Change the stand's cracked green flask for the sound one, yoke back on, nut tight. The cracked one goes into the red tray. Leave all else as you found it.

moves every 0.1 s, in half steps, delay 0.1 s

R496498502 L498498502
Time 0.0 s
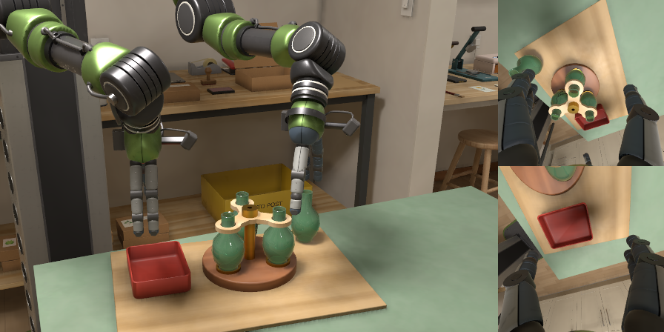C521 R458599463501600499516499401126t500425646i512574647m488574647e396523502 L523595475500600499475500403126t500575645i512426647m488426647e473533561

R496492502e504486494 L498492502
R496478502e504472494 L498478502e504476494
R498462502e504456496 L498462502e504460494
R498454504e504448496 L498454502e504450494
R496460504e504450494 L496460502e504454494
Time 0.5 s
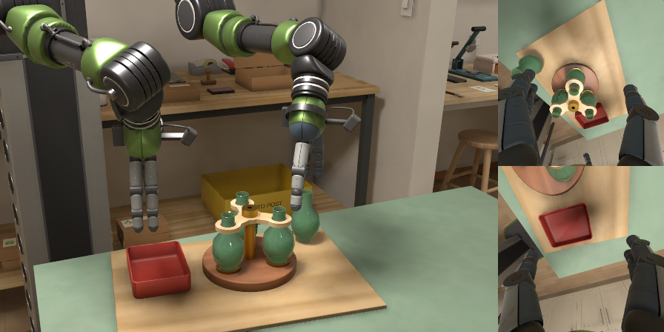C521 R458596463501600499516499401126t500425646i512574647m488574647e396521502 L523592475500600500475500403126t500575645i512426647m488426647e473530561

R496474504e504466494 L496474502
hold
hold
hold
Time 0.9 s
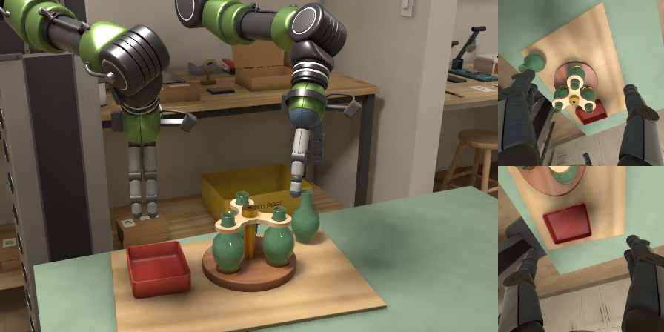C521 R458591463501600499516499401126t500425646i512574647m488574647e396516502 L523587475500600500475500403126t500575645i512426647m488426647e473525561

R498522510496508488500t500505500i500495500m500495500 L476494507496514496500t500495500i500505500m500505500
R497544522493516476500t500512500i500488500m500488500 L451492514490528490500t500488500i500512500m500512500
R493560534491524466500i500489500m500489500 L429490521489538486500t500488500i500512500m500512500
R488554538492526460500t500511499i500490499m500490499 L421488525487542485500t500489500i500511500m500511500
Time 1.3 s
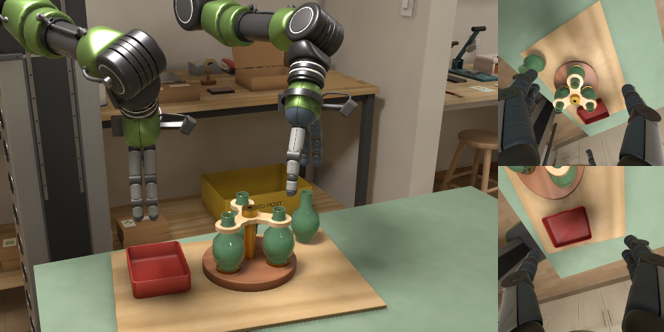C521 R459595464505600498512497401120t500431646i512568647m488568647e393520504 L520587476502600498469498405121t500570646i512432647m488432647e471528563

R484544541492528458500t500511499i500490499m500490499 L421488523487544485500t500489500i500511500m500511500
R480534543494528458500t500511500i500489500m500489500 L423492523487544485500t500489500i500511500m500511500
R476520547494528460500t500512500i500488500m500488500 L425494521487544485500t500489500i500511500m500511500
R470506551496530460500t500513500i500487500m500487500 L425494521487544485500t500489500i500511500m500511500
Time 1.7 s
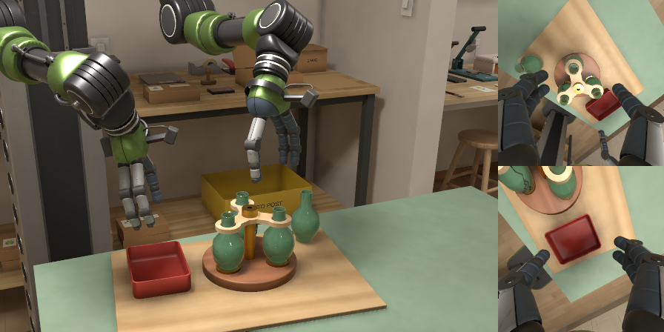C521 R457603470527596491496492400092t500445645i512554646m488554646e378535516 L508585479509599488447495415092t500555646i512446647m488446647e462536571

R464490555496530460500t500512500i500488500m500488500 L425492521487544485500t500489500i500511500m500511500
R458476556498530460500t500512500i500488500m500488500 L425490521487544485500t500489500i500511500m500511500
R452460558498530460500t500512500i500488500m500488500 L423490523487544485500t500489500i500512500m500512500
R450448558498530460500t500512500i500488500m500488500 L423490523487544485500t500488500i500512500m500512500
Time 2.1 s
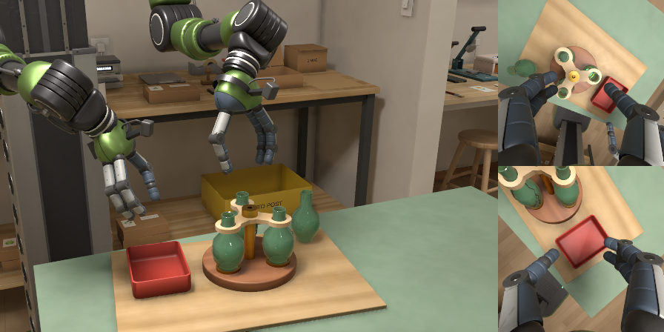C521 R453602478545587483477493403064t500459645i512540647m488540647e360545531 L496584482514597478427495432066t500542646i512459647m488459647e454541579

R452444552499526466500t500512500i500488500m500488500 L425492521487544485500t500495499i500504499m500504499
R460448542499522472500t500512500i500488500m500488500 L427492521486544487500t500481495i500515497m500515497
R475464527501514482500t500508500i500492500m500492500 L431494519488542488500t500496499i500503499m500503499
R487480516t500511497i500492498m500492498 L439494518488536490500t500483495i500514497m500514497
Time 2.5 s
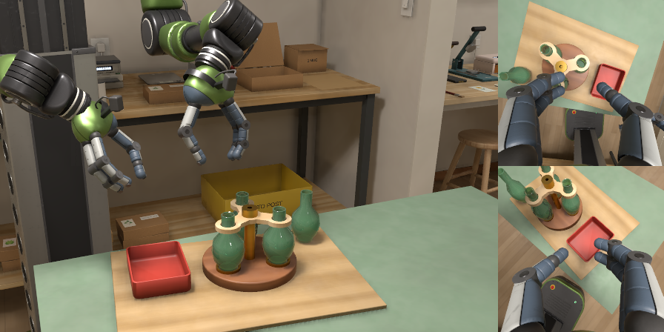C521 R444593487559576473460499408031t500476646i512524647m488524647e342549548 L482583486515593466411497455036t500526644i512473645m488473645e446545587

Rt500503500i500497500m500497500 L457496512492526492500t500505502i500498501m500498501
Rt500508497i500493498m500493498
Rt500520491i500484494m500484494 Li500494502m500494502
Rt500502500i500499500m500499500
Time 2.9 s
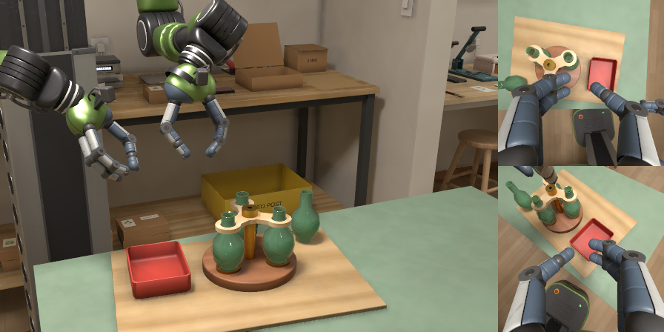C521 R444591488561575472458500409020t500482644i512519646m488519646e341549549 L476582487514591460405500468033t500525644i512475646m488475646e444546590

Rt500508497i500493498m500493498
Rt500487506i500508504m500508504
Rt500490504
hold
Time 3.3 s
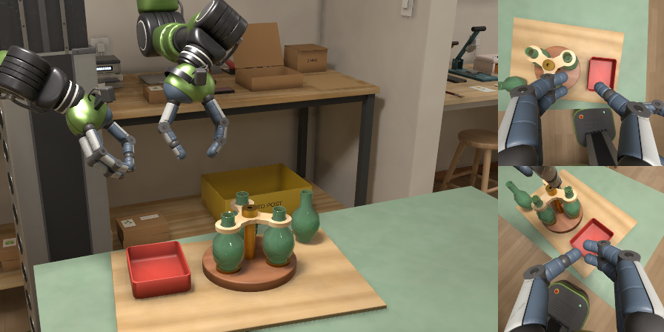C521 R444591488561575472458500409004t500491642i512512644m488512644e341549549 L476582487514591460405500468039t500529645i512472647m488472647e444546590

hold
Ri500501500m500501500
L498498502
R498498502
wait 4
R498498502 L498498504
hold
hold
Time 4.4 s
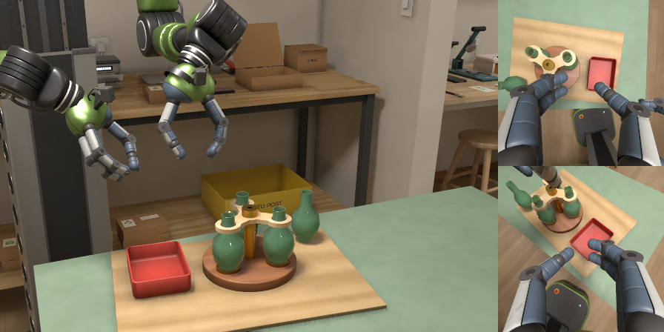C521 R444591489561575472458500409020t500481645i512518647m488518647e341549549 L476582487514591460405500468039t500529645i512472647m488472647e444546590

R498498504 L498498502
hold
hold
hold
B501504500
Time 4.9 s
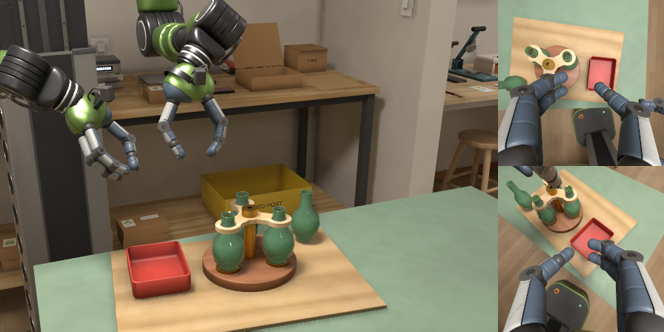C521 R443591489561575472458500409020t500481645i512518647m488518647e341549549 L476582487513591460405500468039t500529645i512472647m488472647e444546590

B503516500
B507531499
R508500504498500500500 B509542499
B510544499
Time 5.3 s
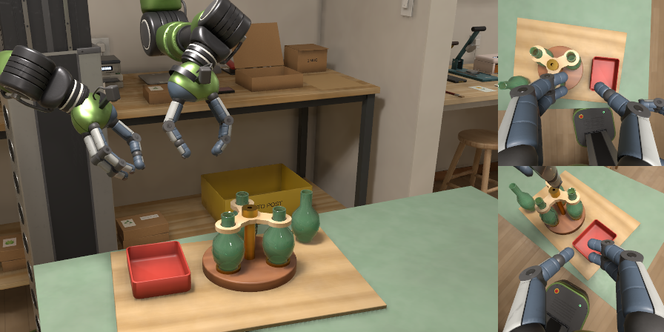C521 R447591490561574473458501409020t500481645i512518647m488518647e347549552 L479582489514591460405501468039t500529645i512472647m488472647e450546593

B508537500
B505523500
hold
hold
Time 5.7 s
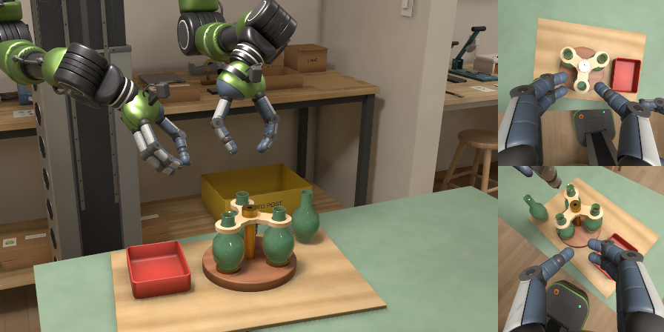C521 R467591498560575472458499409020t500481645i512518647m488518647e362549558 L499583496512591459405499468039t500529645i512472647m488472647e465546598

hold
hold
R512500506
hold
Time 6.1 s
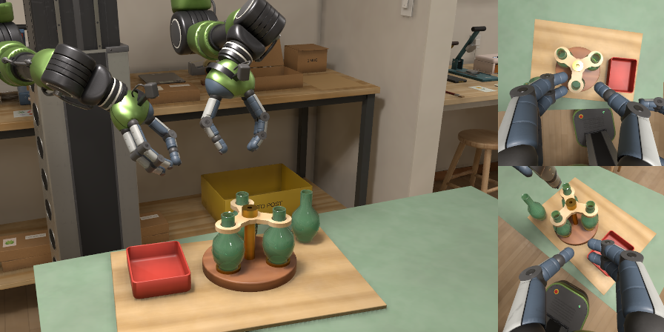C521 R461591496561574472458500409020t500481645i512518647m488518647e361549558 L493581494514591460405501469039t500529645i512472647m488472647e464546598

hold
hold
hold
hold
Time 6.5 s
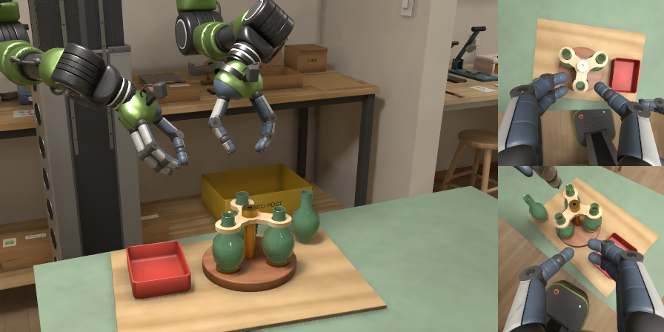C521 R465591497561574472458500409020t500481645i512518647m488518647e361549558 L497582496513591460405500468039t500529645i512472647m488472647e465546598

hold
hold
hold
R512528498492494500500 L506518490512500502500
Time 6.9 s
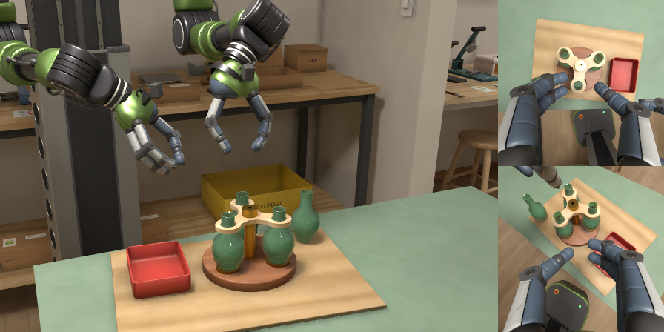C521 R463591497561574472458500409020t500481645i512518647m488518647e361549558 L495582495514591460405500468039t500529645i512472647m488472647e465546598

R520558495486488497500 L507534478526498503500
R531592487478482495500 L507548466536498503500
R537610483472478495500 L510554460540498504500
R541620482470476495500 L510556458542498504500
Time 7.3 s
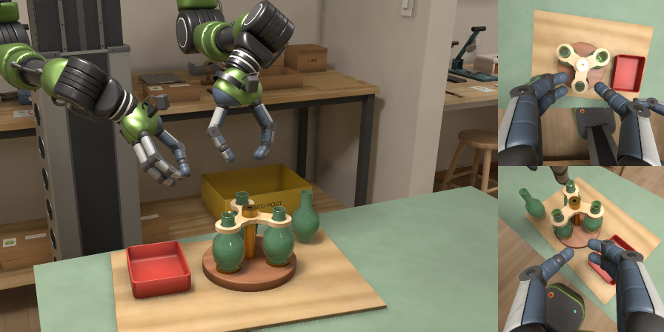C521 R468601495564571470464493407020t500481645i512518647m488518647e365549554 L497588492512595473405503468039t500529645i512472647m488472647e469543587

R539618484470476495500 L510554460542498504500
R533600487474480495500 L509550466538498504500
R524578493478484497500 L507542472532498501500
R516546497 L503526484522498501500
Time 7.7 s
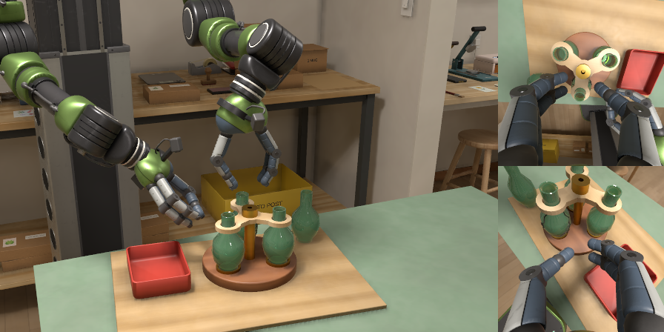C521 R473618492569564468475480405020t500481645i512518647m488518647e371548549 L499596486510599493406508468039t500529645i512472647m488472647e474536575

R506524500 L500512492
hold
L498500502
R500498502
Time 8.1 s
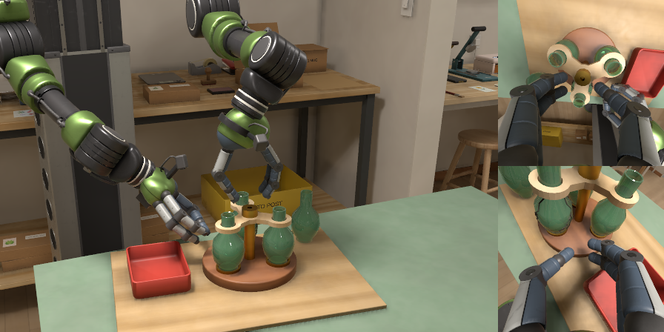C521 R476624492571562467479475406020t500481645i512518647m488518646e374547546 L499600484510599503406510468039t500529645i512472647m488472647e476531567

L500500502
hold
hold
hold
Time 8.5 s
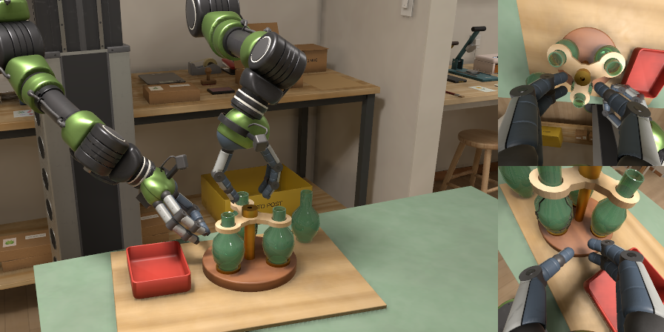C521 R476624492571562467479475406020t500481645i512518647m488518646e374547546 L499600484510599503406510468039t500529645i512472647m488472647e476531567

hold
R514508495 L498506502500510500500t500497500i500503500m500503500
R529516487498500498500 L498514502500520500500t500494499i500504499m500504499
R535522483 L498522502500528500500t500497500i500503500m500503500
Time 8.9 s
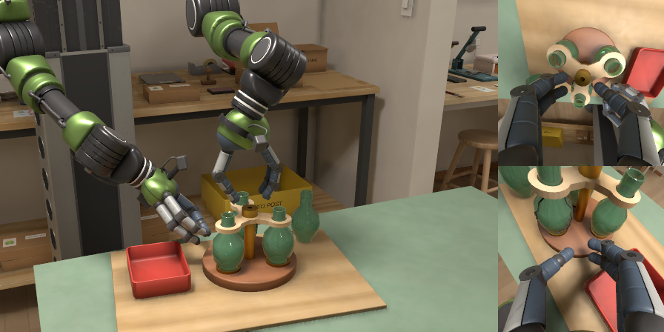C521 R477625491571562467479475406020t500481645i512518647m488518647e375547545 L499601484510599503405510471037t500527645i512474647m488473647e476531567

R529522485 L498524500500534500500t500493498i500506499m500506499
R516518491 L498518502502564500500t500501500i500499500m500499500
R508514496 L498508504500596500500t500502501i500499501m500499501
R502514502 L498500506500620500500i500498501m500498501
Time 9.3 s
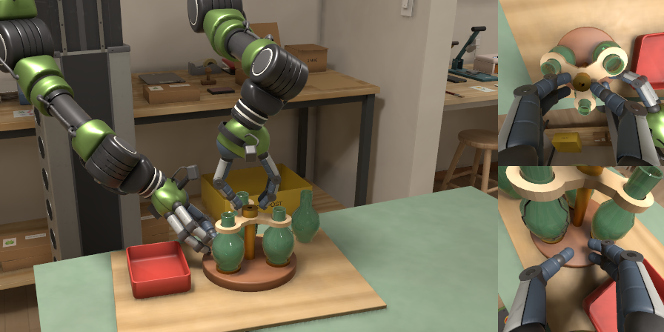C521 R481629489572562467478474406020t500481645i512518647m488518646e381545540 L500605484511599500401511496029t500523644i512477646m488477646e478528563

R500512502 L496498508500630500500
R498512502 L498496506500634500500
L500498504502636502500
L502498502502636502500
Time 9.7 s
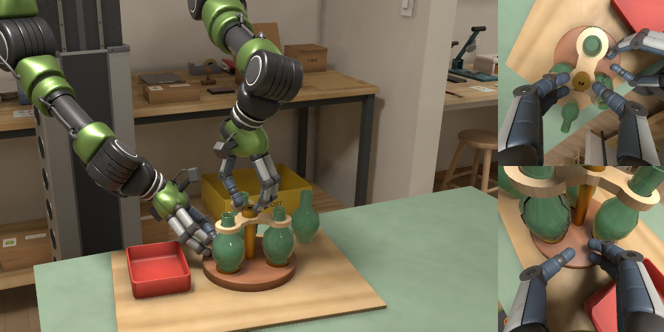C521 R482629489572561467478475406018t500483644i512518647m488518646e383545538 L499605484508599492430511570034t500526646i512475647m488475647e479519553

Rt500497501 L502498504502636500500
Rt500496502 L500498504502636500500
L500498504502636500500
Rt500496502 L502498502502636500500
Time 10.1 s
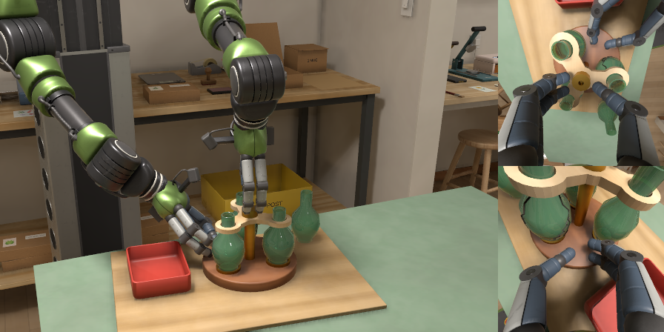C521 R482629489572561467478475406018t500483644i512518647m488518646e383545538 L500605484501599489489511599034t500526646i512475647m488475647e477517550

Rt500495502 L502498502500636500500
L502498500500636498500
L502498500500636498500
Rt500494502 L502498500500636498500
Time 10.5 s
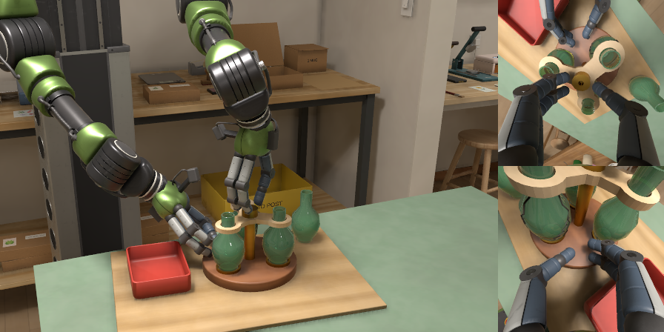C521 R482629489572561467478475406019t500483645i512518647m488518646e383545538 L500605484493599491561512578034t500526646i512475647m488475647e472523555

Rt500494503 L502498500500636498500
L502500500500636498500
Rt500494503 L502500500500636498500
Rt500493502 L502500500500636498500
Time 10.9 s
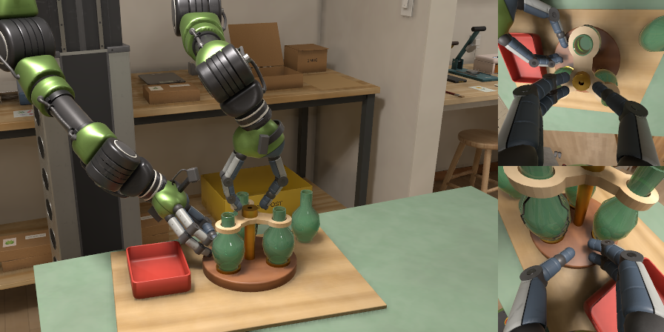C521 R482629489572561467478475406019t500482645i512518647m488518646e383545538 L500605484489599499598511513034t500526646i512475647m488475647e468531563

Rt500493502 L502500498498630498500
L502504498498606498500
Rt500493502 L502510498498576498500t500495500i500505500m500505500
L500512500498542500500
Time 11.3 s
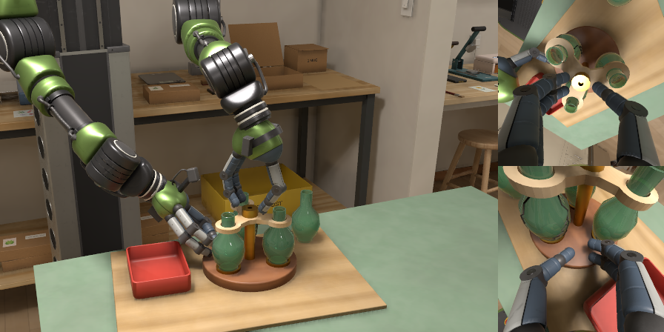C521 R482629489572561467478475406019t500482645i512518647m488518646e383545538 L500605484491599506584511448033t500526646i512475647m488475647e467536571

Rt500492502 L500510502500520500500t500494500i500506500m500506500
L500506502t500494500i500506500m500506500
Lt500499500i500501500m500501500
Lt500491496i500507497m500507497
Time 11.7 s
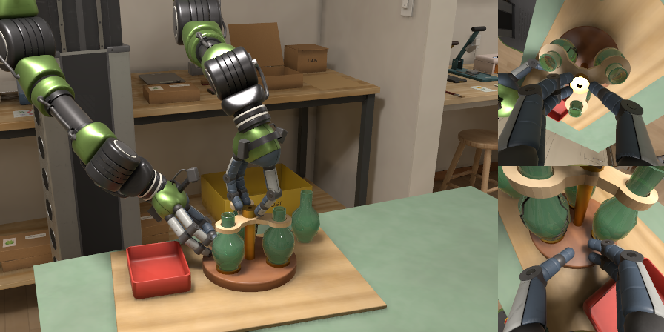C521 R482629488572561467478475406020t500482645i512518647m488518646e383545538 L500606484492599507577511437022t500520646i512480647m488481647e467537573

Lt500483492i500514494m500513494
Lt500477489i500518493m500517493
Rt500492503 Lt500479490
Li500518493m500516494
Rt500491503 Lt500479491
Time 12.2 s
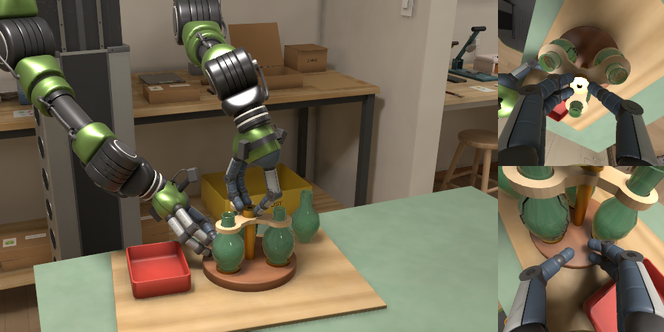C521 R482629488572561467478475406020t500481646i512518647m488518646e383545538 L500607484492599507577511437019t500518644i512482646m488483646e467537573

hold
hold
L498500502500492500500
L500502504500456500500
L500502504500412500500
